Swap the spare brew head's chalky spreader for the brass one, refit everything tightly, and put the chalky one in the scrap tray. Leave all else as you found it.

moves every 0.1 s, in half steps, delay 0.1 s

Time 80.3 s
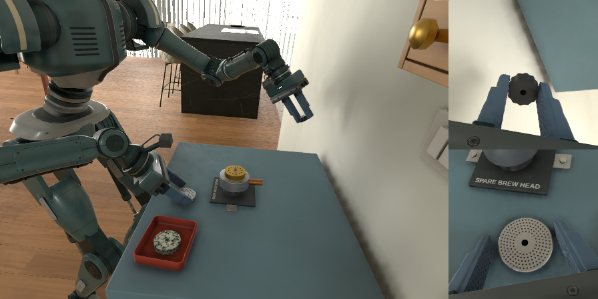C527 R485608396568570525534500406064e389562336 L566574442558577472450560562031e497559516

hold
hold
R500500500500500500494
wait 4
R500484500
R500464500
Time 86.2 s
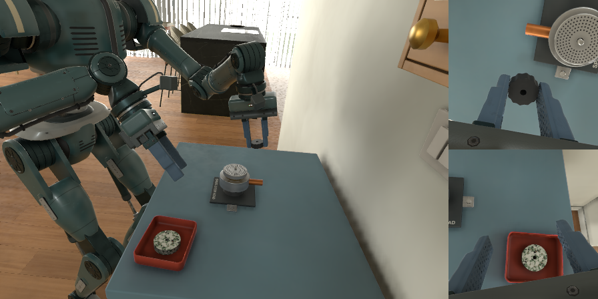C527 R486575366561576480509468406072e396546328 L526583410517599498402517512031e490560473

R495498493 L446526456499476520500
L467530475498486512500
L488530490499494504500
L497520496
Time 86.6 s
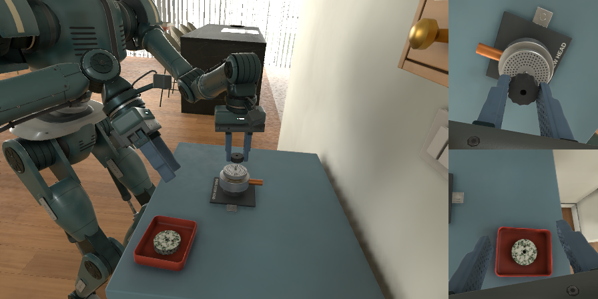C527 R484575363560577478508467406072e394545328 L515588400501600500400501494031e483559463

L500508500500500500500
hold
hold
L502502500
L502504500
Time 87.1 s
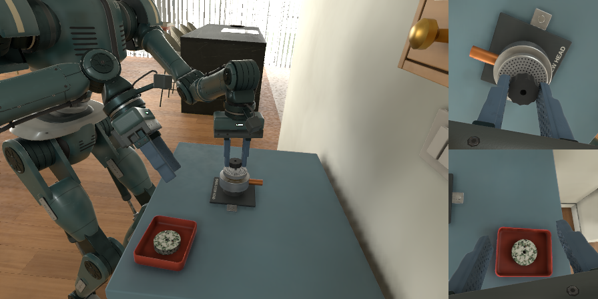C527 R484575363560577478508467406072e394545328 L514591400500600500400500493031e483560463

L502508500
L500510500
L500510500
L500508500500508500500
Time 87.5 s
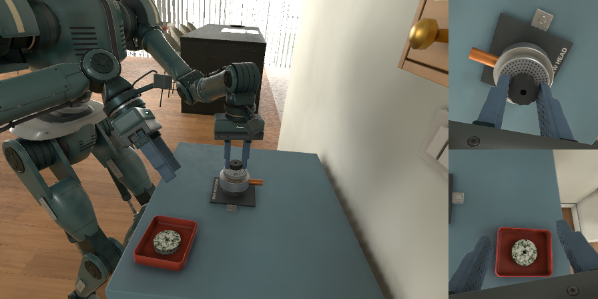C527 R484575363560577478508467406072e394545328 L514593400500600500400500493031e482561464

L500504500500548500500
L500504500502592502500
L500504500502614502500e525484518
L500504502502618502500
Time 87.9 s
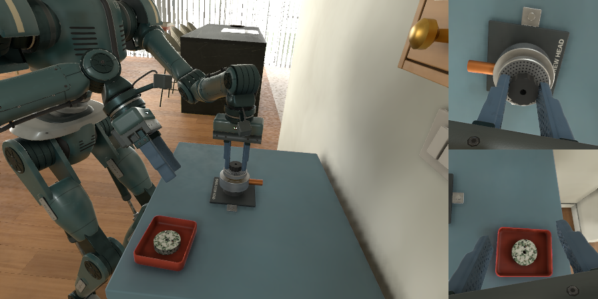C527 R484575363560577478508467406072e394545328 L514593400500600500404500527031e484560465

L498504502502620502500
L498504502504620501500
L498504502504620501500
L498504502504618501500
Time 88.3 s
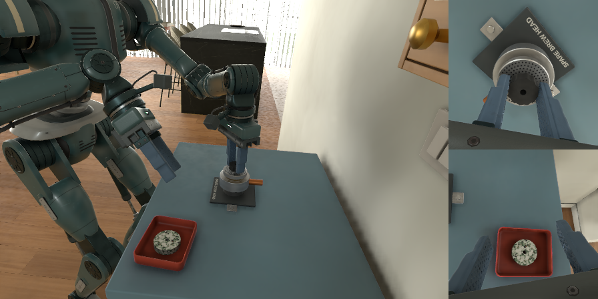C527 R484575363560577478508467406072e394545328 L514593400501600499459501591031e489557468

L498504502504618501500e520476511
L499504504506618501500
L501504504506620501500
L501504504506618501500
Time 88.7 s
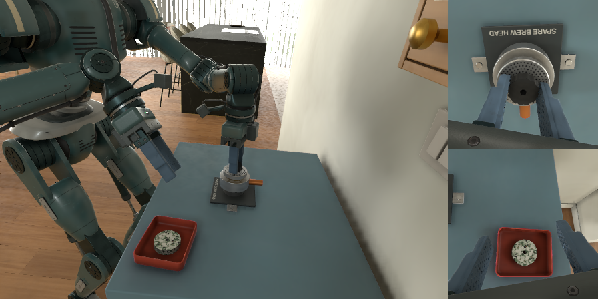C527 R484575363560577478508467406072e394545328 L514593400500600498544502590031e493553471

L501504504506620499500
L501504506506618499500
L501504506506618499500
L501504506506616499500
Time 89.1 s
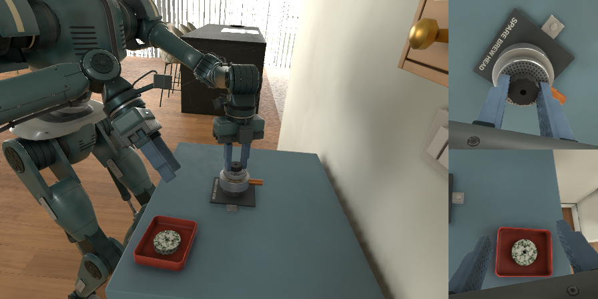C527 R484575363560577478508467406072e394545328 L514593400500600498597501523031e496549472

L503504506504620499500
L503504506504620499500
L503504506504620499500e511480506
L503504506504618499500
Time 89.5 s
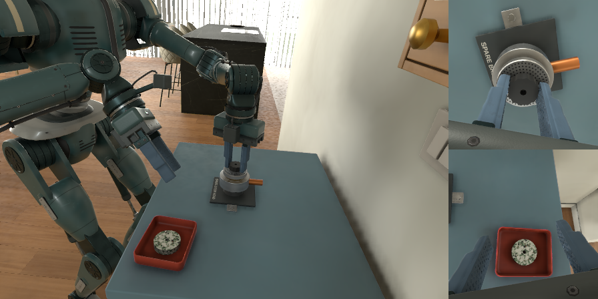C527 R484575363560577478508467406072e394545328 L514593400500600499581500441031e497546473

L503504506506616499500
L505504505506618499500
L505504505504618499500
L505504505504618499500
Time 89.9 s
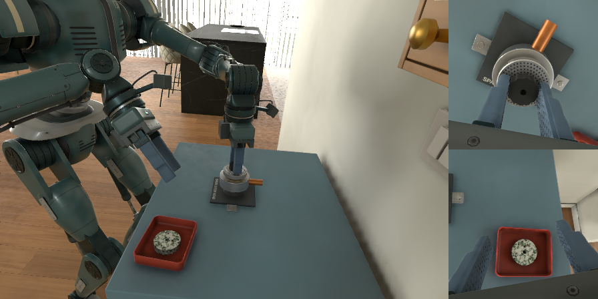C527 R484575363560577478508467406072e394545328 L514593400500600499506499400031e499542474

L505504503506618499500
L505504503506610499500
L505504503504568499500e504484499
L505504505504526497500
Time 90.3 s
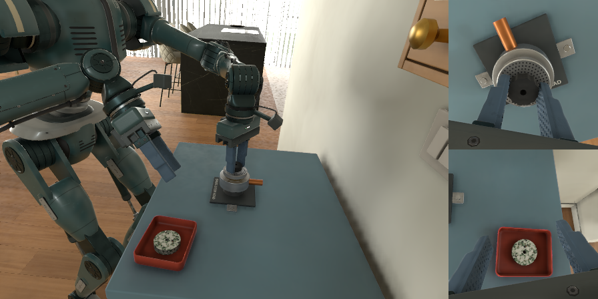C527 R484575363560576478508467406072e394545328 L514594400499600499429499430031e500540474

hold
hold
L500500500500500500500
hold
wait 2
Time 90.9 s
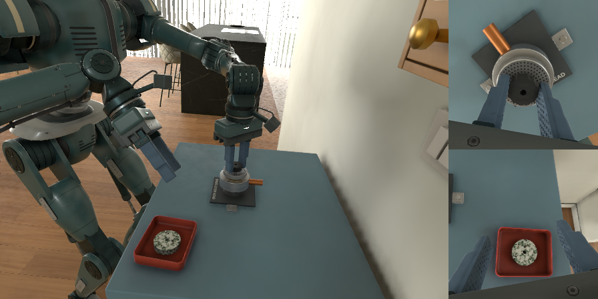C527 R484575363560577478508467406072e394545328 L514594400499600499421499439031e500538474

L500500500500498500510
L500500500500500500509
L500500500500500500500
hold
L502500502502482498500
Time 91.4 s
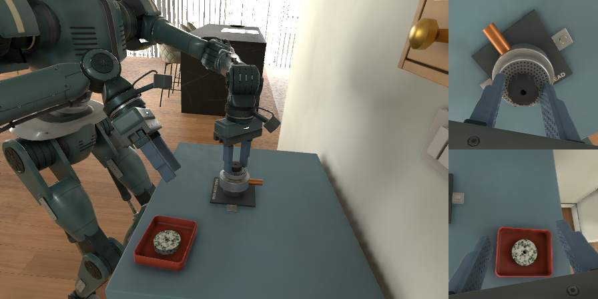C527 R484575363560577478508467406072e394545328 L514594400499600499421498439040e500538474

L503500504502438498500
L500500502500402498500
L500500500500388498500
L500500500500386498500
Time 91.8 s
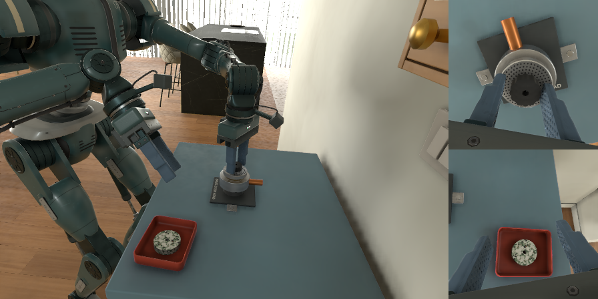C527 R484575363560577478508467406072e394545328 L514594400500600500452500413040e500540474

L500500500498386498500
L498500500498386498500e496510503
L498500500498384498500
L500500498498384500500
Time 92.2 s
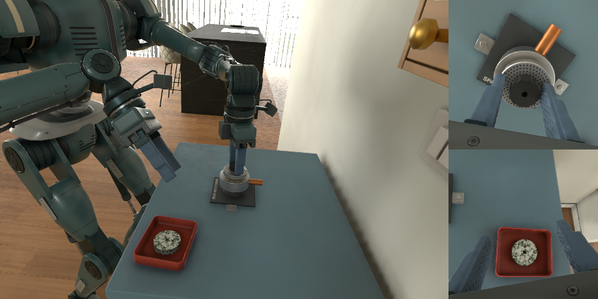C527 R484575363560577478508467406072e394545328 L514594400500600500533500406040e499542474

L500500500498384500500
L500500500498386498500
L500500500498386498500
L498502500500384498500e493510497
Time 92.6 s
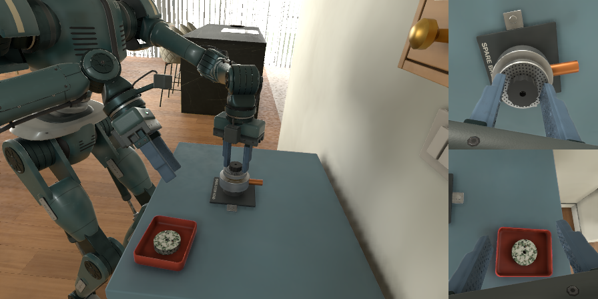C527 R484575363560577478508467406072e394545328 L514593400500600500593500463040e497546473

L500500500500386498500
L500500500498386498500
L500502500498386498500
L500500500498384498500
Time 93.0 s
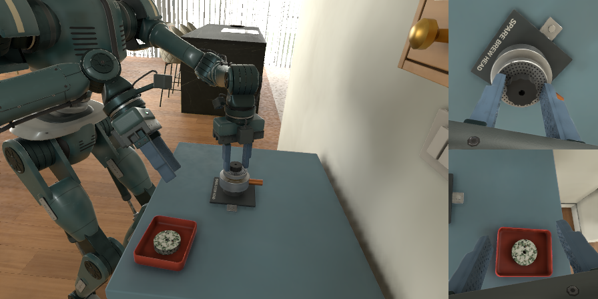C527 R484575363560577478508467406072e394545328 L514594400500600500589500546040e496549472

L500500500498384500500
L500500498498386498500
L498500500498386498500
L500500500498386498500e487516494
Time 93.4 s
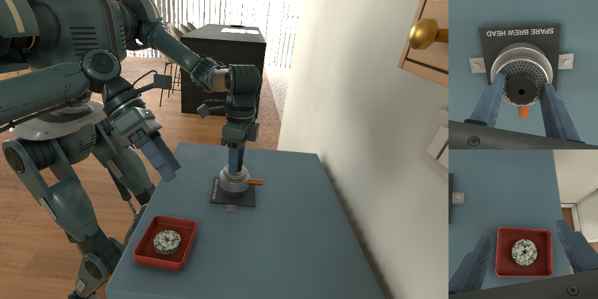C527 R484575363560577478508467406072e394545328 L514594400500600500524500597040e492553470

L500500500498384498500
L500500498498384498500
L498500500498384500500
L500500500500386500500
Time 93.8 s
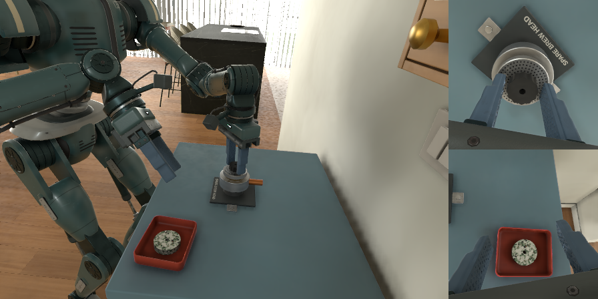C527 R484575363560577478508467406072e394545328 L514594400500600500443500582040e489557468

L500500500500388498500e484512488
L498500498500404498487
L500500500500446498500
hold
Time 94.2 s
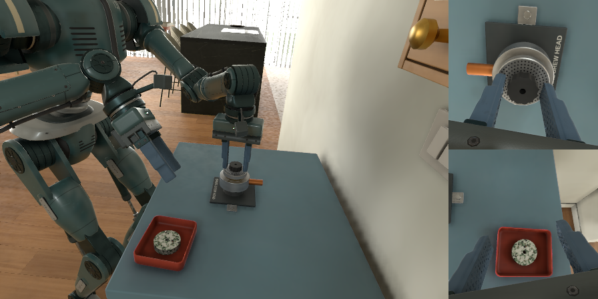C527 R484575363560577478508467406072e394545328 L514594400500600500401500516037e485560466

hold
L498500500500520500500
L498500500500566500500
L498500500502606502500
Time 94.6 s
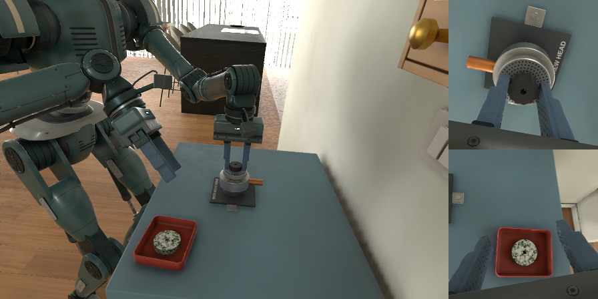C527 R484575363560577478508467406072e394545327 L514594400500600500401500513031e485560465

L498500500502622502500
L498500500502622502500e525478516
L498500502502622502500
L498500502505624503500
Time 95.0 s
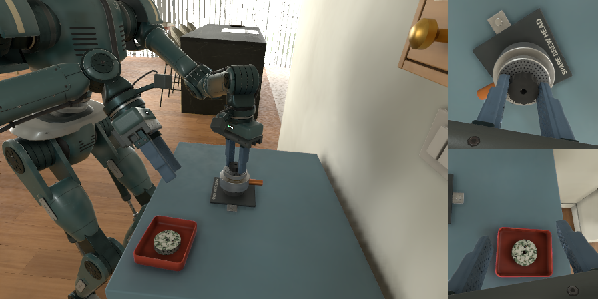C527 R484575363560577478508467406072e394545328 L515594400501600499441501581031e489557468

L498500502505622503500
L498500502505624503500
L498500502504622501500
L499500504504620501500
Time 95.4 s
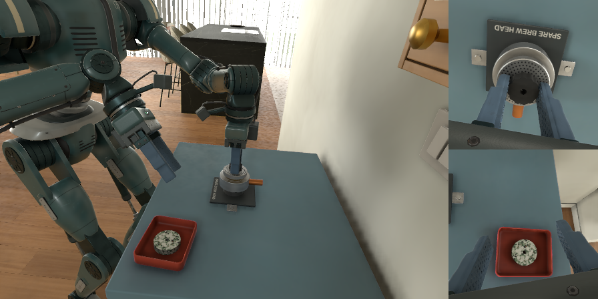C527 R484575363560577478508467406072e394545328 L514594400500600499528501596031e493553471

L499500504506622501500
L501500504506622499500e515474506
L501500504506622499500
L501500504504622499500
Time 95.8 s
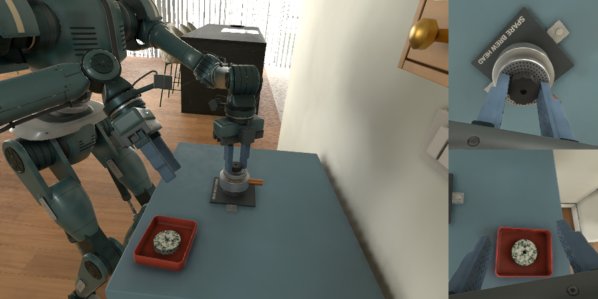C527 R484575363560577478508467406072e394545328 L514594400500600499592501538031e496549472

L501500506504624499500
L501500506504622499500
L503500506504620499500
L503500506504624499500
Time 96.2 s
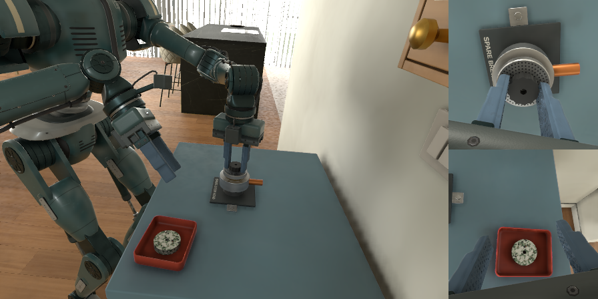C527 R484575363560577478508467406072e394545328 L514594400500600499588500452031e498545473

L503500506504622499500
L503500506504620499500e509480503
L503500506504622499500
L503500504506622499500
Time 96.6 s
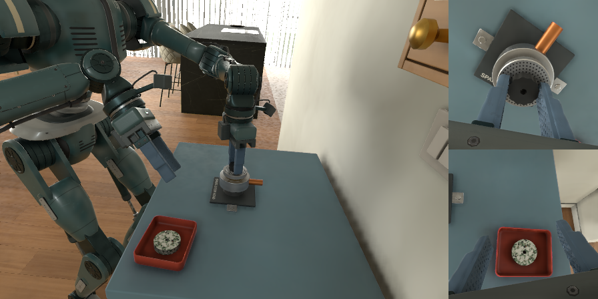C527 R484575363560577478508467406072e394545328 L514594400500600499516499401031e499542474

L505500503506622499500
L505500503504622501500
L505500503504620499500
L505500503504602499500
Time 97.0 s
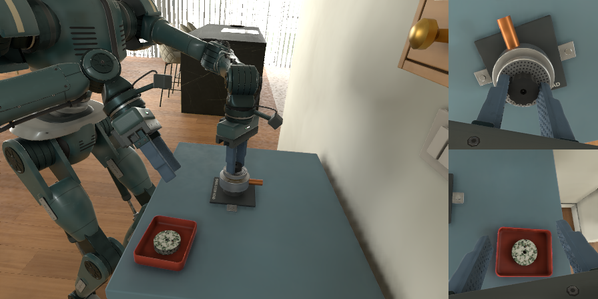C527 R484575363560577478508467406072e394545328 L514594400499600499432499426031e500539474

L505500503504556499500e502486502
hold
hold
L503500504502500498510
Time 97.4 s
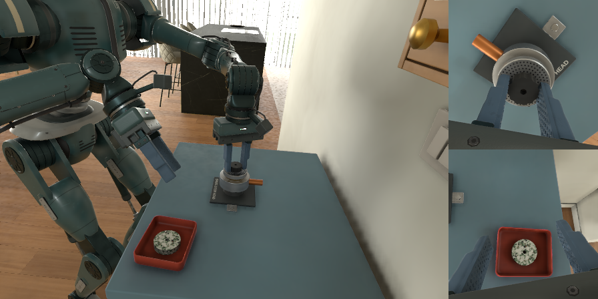C527 R484575363560577478508467406072e394545328 L514594400499600499406499466031e501537474

L503500504502500498508
L502500502
hold
L500500500500496500500
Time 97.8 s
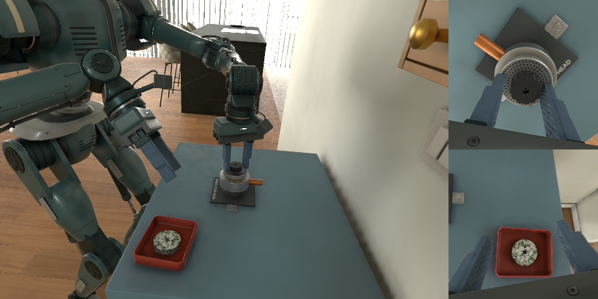C527 R484575363560577478508467406072e394545328 L514594400500600500406500466039e501537474

L500500500500458500500
L500500500500412498500
L500500500498384498500
L500500498498380498500
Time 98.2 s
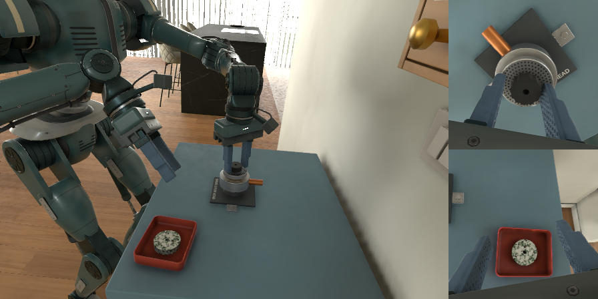C527 R484575363560577478508467406072e394545328 L514594400500600500421500438039e500538474

L500500500498378498500
L500500500498378498500e498508498
L500500500498378498500
L500500500498378498500
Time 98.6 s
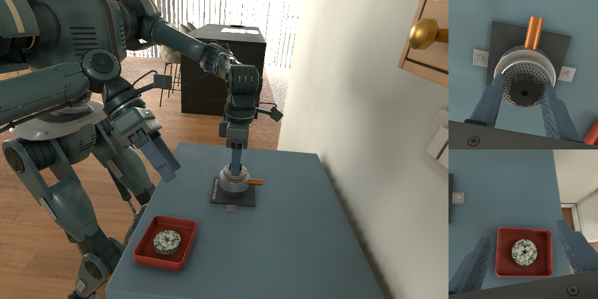C527 R484575363560577478508467406072e394545328 L514594400500600500499500400039e500541474

L498500500498378500500
L498500498498380500500
L500502500500378498500
L500500500500380498500
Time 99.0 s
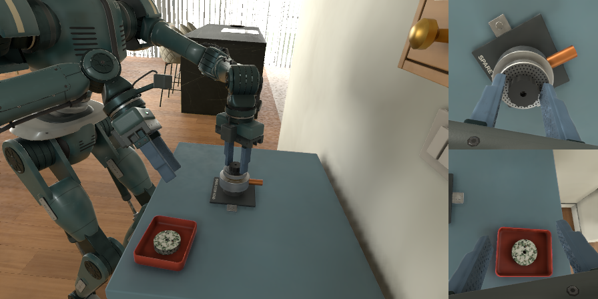C527 R484575363560577478508467406072e394545328 L514594400500600500578500437039e498544473

L500500500498380498500e493512497
L498500500498378498500
L500500500498378498500
L500500498498378498500
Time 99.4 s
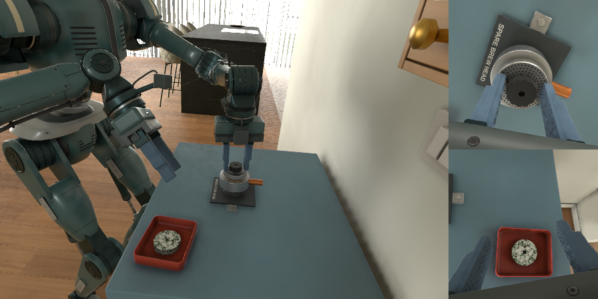C527 R484575363560577478508467406072e394545328 L514594400500600500598500521039e496547473

L500500498498380498500
L498500500498378498500
L500500500498380498500e489514494
L500500500498380498500
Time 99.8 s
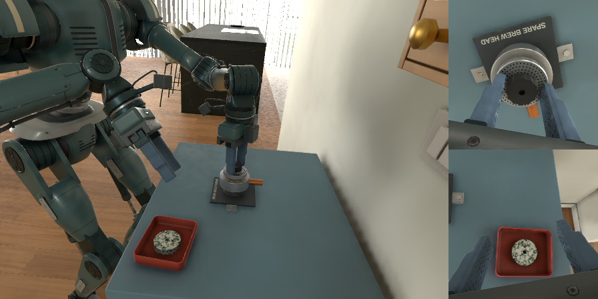C527 R484575363560577478508467406072e394545328 L514594400500600500544500590039e493552471

L500500500498380498500
L498502500498378500500
L500500500498380498500
L500500500500380498500e482516489
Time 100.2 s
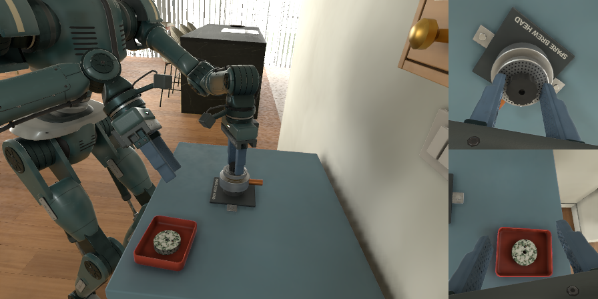C527 R484575363560577478508467406072e394545328 L514594400500600500457500590039e490556469

L500500498498378498500
R500500500 L500500500498380498488
L498500500500418498500
L500500500500468500500
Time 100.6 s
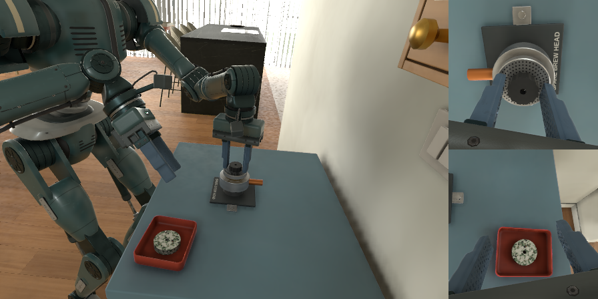C527 R484575363560577478508467406072e394545328 L514594400500600500403500524037e485559466

L498500498500494500500
L498500500500504500500
L498500500500542500495e513492508
L498500500502588500500
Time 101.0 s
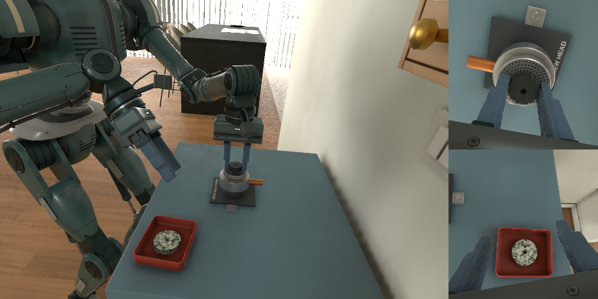C527 R484575363560577478508467406072e394545328 L514594400500600500400500510032e485560465

L498500500502616502500
L498500500502624502500
L498500500502624502500
L498500500504622501500
